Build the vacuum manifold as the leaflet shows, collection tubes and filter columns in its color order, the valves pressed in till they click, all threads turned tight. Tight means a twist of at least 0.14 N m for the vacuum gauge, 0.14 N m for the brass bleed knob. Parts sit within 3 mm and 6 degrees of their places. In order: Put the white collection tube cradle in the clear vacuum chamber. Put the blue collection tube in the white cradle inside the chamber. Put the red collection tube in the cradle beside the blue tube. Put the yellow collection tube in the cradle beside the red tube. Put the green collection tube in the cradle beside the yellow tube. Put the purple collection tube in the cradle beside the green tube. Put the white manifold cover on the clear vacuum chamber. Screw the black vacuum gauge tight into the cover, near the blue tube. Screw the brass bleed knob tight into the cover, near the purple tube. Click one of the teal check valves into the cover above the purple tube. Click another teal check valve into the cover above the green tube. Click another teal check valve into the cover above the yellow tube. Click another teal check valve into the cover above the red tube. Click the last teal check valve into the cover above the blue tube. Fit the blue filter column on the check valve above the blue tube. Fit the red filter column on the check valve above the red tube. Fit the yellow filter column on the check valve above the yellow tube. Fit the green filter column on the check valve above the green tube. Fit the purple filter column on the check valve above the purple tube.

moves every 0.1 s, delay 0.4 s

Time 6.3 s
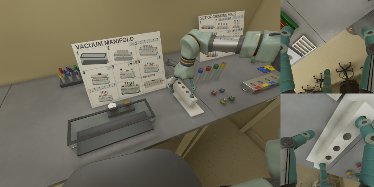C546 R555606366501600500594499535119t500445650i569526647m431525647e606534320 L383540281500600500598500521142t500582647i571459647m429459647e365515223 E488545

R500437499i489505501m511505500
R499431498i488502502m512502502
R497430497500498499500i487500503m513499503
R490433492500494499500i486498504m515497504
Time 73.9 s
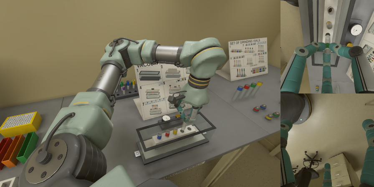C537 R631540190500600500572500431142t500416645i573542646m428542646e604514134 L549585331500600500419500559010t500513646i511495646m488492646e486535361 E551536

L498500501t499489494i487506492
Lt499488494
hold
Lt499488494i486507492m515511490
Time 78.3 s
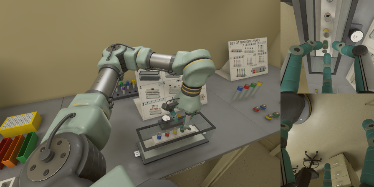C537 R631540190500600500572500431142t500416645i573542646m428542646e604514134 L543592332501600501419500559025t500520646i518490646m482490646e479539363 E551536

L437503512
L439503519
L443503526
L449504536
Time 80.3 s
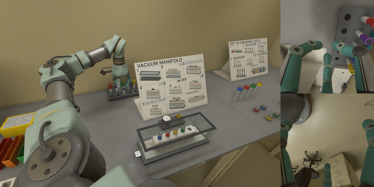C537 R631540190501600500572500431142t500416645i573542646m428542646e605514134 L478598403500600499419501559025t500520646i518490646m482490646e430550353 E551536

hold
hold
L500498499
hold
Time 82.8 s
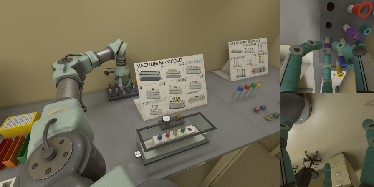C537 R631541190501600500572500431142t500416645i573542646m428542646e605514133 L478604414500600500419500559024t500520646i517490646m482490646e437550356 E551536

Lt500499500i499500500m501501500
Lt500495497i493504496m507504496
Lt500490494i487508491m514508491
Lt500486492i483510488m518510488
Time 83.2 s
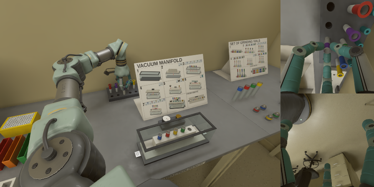C537 R631541190501600500572500431142t500416645i573542646m428542646e605514133 L478604414500600500419500559014t500515646i513492647m487492647e437550356 E551536

Lt500487493i484509489
Lt500488494i484509491m516509490
hold
hold
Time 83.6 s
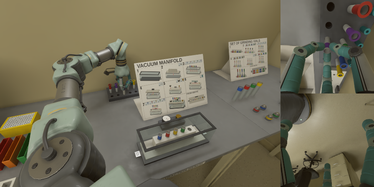C537 R631541190501600500572500431142t500416645i573542646m428542646e605514133 L478604414500600500419500559011t500513646i512493646m488493646e437550356 E551536

L500484499
L500468498
L502450495
L503440490
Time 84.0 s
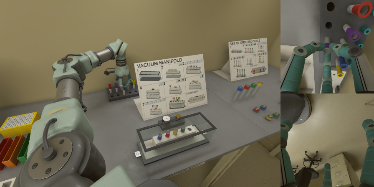C537 R631541190501600500572500431142t500416645i573542646m428542646e605514133 L478604414500600500419500559010t500513646i512494646m489493646e437550356 E551536

L505434485
L505434480e505472499
L504437473e500469495
L503442464e493469491
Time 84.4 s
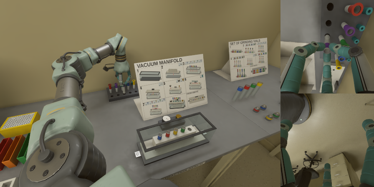C537 R631541190501600500572500431142t500416645i573542646m428542646e605514133 L479596413500600500419500559010t500513646i512494646m489493646e438547356 E551536

L501453453e484476487
L501465444e479485486
L509480440i484508490m515510490
L521491440
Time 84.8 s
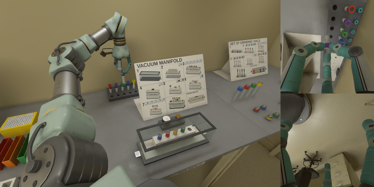C537 R631541190501600500572500431142t500416645i573542646m428542646e605514133 L480573407500600501419500559010t500513646i512494646m489493646e438538355 E551536

L535501445
L544508451e516498508
L551513457
L554515461
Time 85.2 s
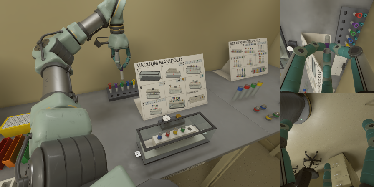C537 R631540190501600500572500431142t500416645i573542646m428542646e605514134 L482559389500600501419500559010t500513646i512494646m489493646e432532351 E551536

L556516463
L557517464
L558518465
L558519466
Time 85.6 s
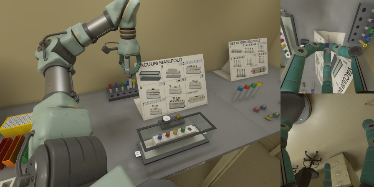C537 R631540191501600500572500431142t500416645i573542646m428542646e605514134 L496561372499600501419499559010t500513646i511494646m489494646e435532353 E551536

L557519466
L557518466
L557518465e559502506
L557518465
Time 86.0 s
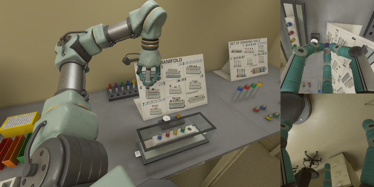C537 R631540190501600500572500431142t500416645i573542646m428542646e604514134 L515567359499600501419499559010t500513646i511494646m489494646e449531358 E551536

L556519466
L553521468
L541523476
L526524484
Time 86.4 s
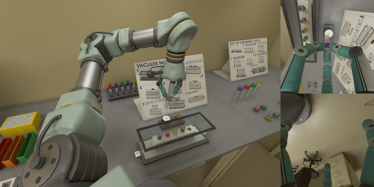C537 R631540190501600500572500431142t500416645i573542646m428542646e604514134 L535574348499600501419499559010t500513646i511494646m489494646e469531361 E551536

L511517492
hold
L499501499
hold
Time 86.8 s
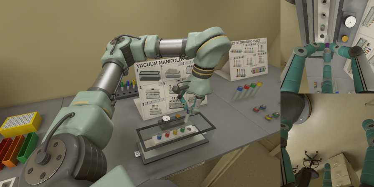C537 R631541190500600500572500431142t500416645i573542646m428542646e604514134 L554581336499600500419499559010t500513646i511494646m489494646e489533360 E551536

hold
hold
hold
hold
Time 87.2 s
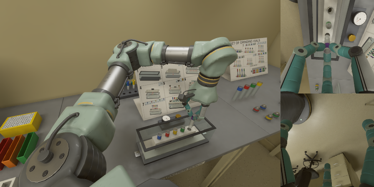C537 R631541190500600500572500431142t500416645i573542646m428542646e604514133 L557586334500600500419500559010t500513646i511494646m489494646e493536360 E551536

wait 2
L498499501
hold
L498499501
hold
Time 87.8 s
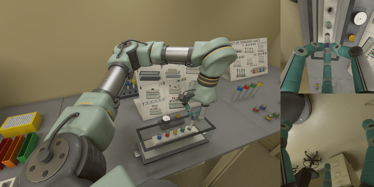C537 R631541190500600500572500431142t500416645i573542646m428542646e604514134 L557586334500600500419500559010t500513646i511494646m489494646e493536360 E551536

hold
L498502500
L499506500500500501500
L499508500
L499508500
L499509500
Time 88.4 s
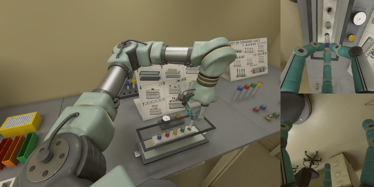C537 R631541190500600500572500431142t500416645i573542646m428542646e604514134 L557586335500600500419500559010t500513646i511494646m489494646e492536360 E551536

L498511499
L498515499
L499519500
L499521500
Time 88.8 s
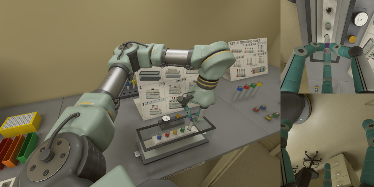C537 R631541190500600500572500431142t500416645i573542646m428542646e604514134 L557589335499600500419499559010t500513646i511494646m489494646e493538361 E551536

L499520500
L499515500
L499510500
L498505500i485509491
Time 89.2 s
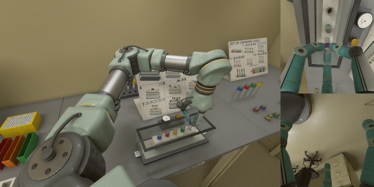C537 R631541190500600500572500431142t500416645i573542646m428542646e604514134 L557595335499600500419499559010t500513646i511494646m489494646e493541361 E551536

hold
hold
hold
Lt500490495i488507493m511507493
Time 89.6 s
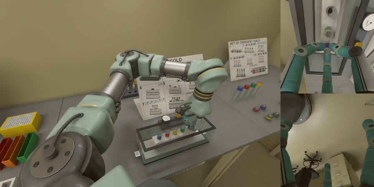C537 R631541190500600500572500431142t500416645i573542646m428542646e604514134 L557601335499600500419499559010t500513646i511494646m489494646e493545361 E551536

Lt500497498i496502498m504503498
Lt500501500i501500500m499500500
Lt500502500i502499500m498499500
Lt500503500i503498500m497498500
hold
Li501499500m499499500
Lt500501500i501499500m499499500
Lt500501500m499499500
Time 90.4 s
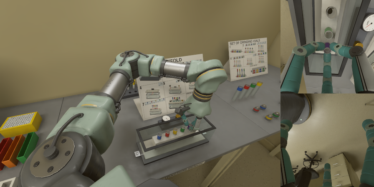C537 R631541190500600500572500431142t500416645i573542646m428542646e604514134 L557601335499600500419499559014t500515646i513493646m487493646e493546362 E551536

Lt500502501i501499501
Lm499499501
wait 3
R498497500 L499497499
R498491500e501492502 L499492499e501492500
R498483500e501484502 L499483499e501483500
R499474499e501475502 L499474500e501475500
R498468499e500470503 L499468500e501471500
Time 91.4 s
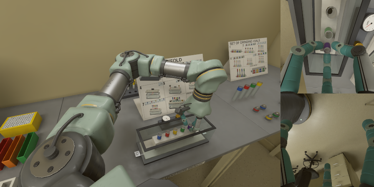C537 R631541190500600500572500431142t500416645i573542646m428542646e604514134 L557601335499600500419499559022t500519647i516491647m484490647e493546362 E551536

R498468499e500469503 L499468500e501472500
R498469500e500471503 L499470500e501473500
R499473500e501474502 L499474500e501475500
R499474500e502475502 L499474500e501476500
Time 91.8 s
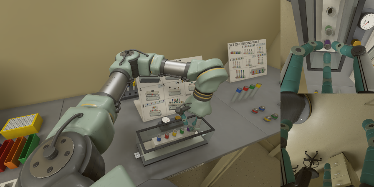C537 R631540190500600500572500431142t500416645i573542646m428542646e604513134 L557600334499600500419499559022t500519647i516491647m484490647e493545361 E551536

R499474500e502474502 L499474500e501475500
R498473499e502474502 L498473500e501475500
R498475499e502476501 L498476500e501476500
R498481499e503480500 L498481500e501480500
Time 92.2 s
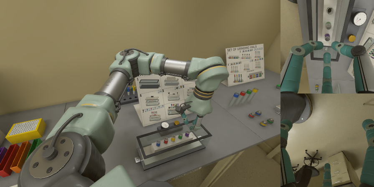C537 R631538190501600500572500431142t500416645i573542646m428542646e603512134 L557599335499600500419499559022t500519647i516491647m484490647e493544361 E551536

R498489500e503488501
hold
hold
R499498500
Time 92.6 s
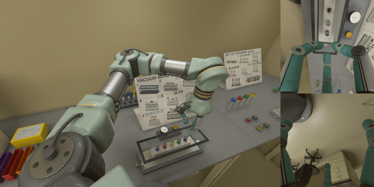C537 R631539190500600500572500431142t500416645i573542646m428542646e603513134 L557599335499600500419499559022t500519647i516491647m484490647e493544361 E551536

hold
hold
L492498495
L487498491
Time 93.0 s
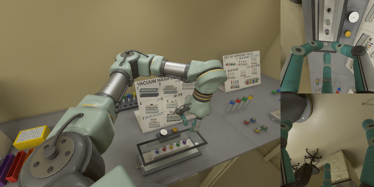C537 R631541190500600500572500431142t500416645i573542646m428542646e604514134 L557601335499600500419499559022t500519647i516491647m484490647e493545361 E551536

L483498488500500499500
L484498489
L489499492
L494499496
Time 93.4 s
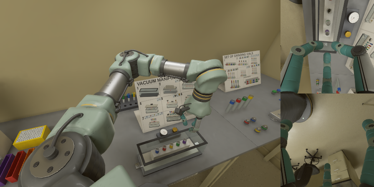C537 R631540190500600500572500431142t500416645i573542646m428542646e604514133 L556601334499600500419499559022t500519647i516491647m484490647e492545361 E551536

hold
hold
hold
hold
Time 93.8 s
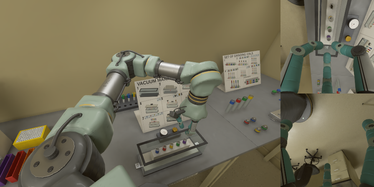C537 R631540190500600500572500431142t500416645i573542646m428542646e604514134 L552600330500600500419500559022t500519647i516491647m484490647e489546362 E551536

L498498500500500499500 B506499498
B516496495
B528493491
B538490489
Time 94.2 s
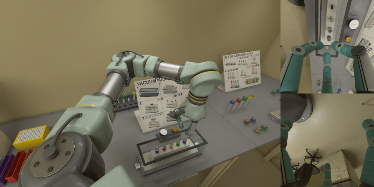C537 R631540190500600500572500431142t500416645i573542646m428542646e604514134 L552600330500600500419500559022t500519647i516491647m484490647e489546362 E551536

B545489486
B548488485
L500499499 B548488485
B545488486
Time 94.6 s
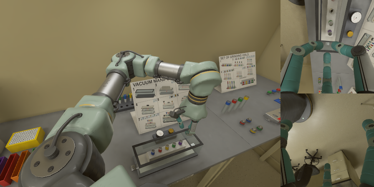C537 R632540191501600500572499431142t500416645i573542646m428542646e605514135 L553600331501600500419501559022t500519647i516491647m484490647e489546362 E552536

B539490488
B529493491
B518496494
B509498497
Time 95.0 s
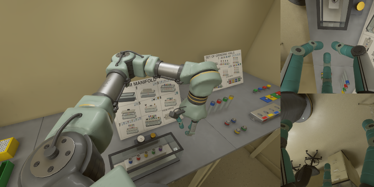C537 R631541190500600500572500431142t500416645i573542645m428542646e601514133 L551601330500600500419500559022t500519647i516491647m484490647e485546360 E551536

B509498497
B517497495
B529495491
B539494488
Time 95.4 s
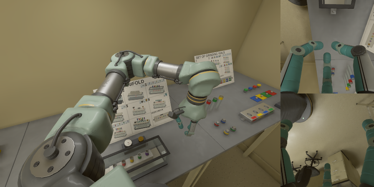C537 R630541190500600500572500431142t500416645i573542646m428542646e601514132 L550601330500600500419500559022t500519647i516491647m484490647e486546361 E551536

B546493486
B548492485
B547492485
B543492486
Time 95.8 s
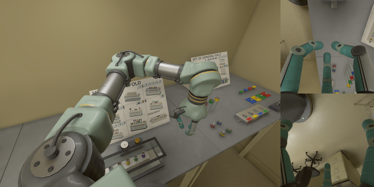C536 R632539191501600501572499431142t500416645i573542646m428542646e606514135 L553600331501600501419501559022t500519647i516491647m484490647e490546363 E552536

B537494488
B527495491
B516498495
hold
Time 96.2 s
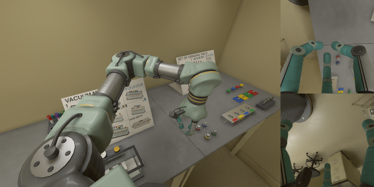C537 R631541190500600500572500431142t500416645i573542646m428542646e601513132 L551601330500600500419500559022t500519647i516491647m484490647e485546360 E551536

hold
hold
hold
hold
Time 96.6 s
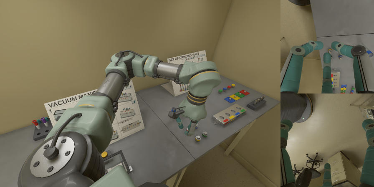C537 R630541190500600500572500431142t500416645i573542645m428542646e601514132 L550601330500600500419500559022t500519647i516491647m484490647e486546361 E551536

hold
hold
hold
hold
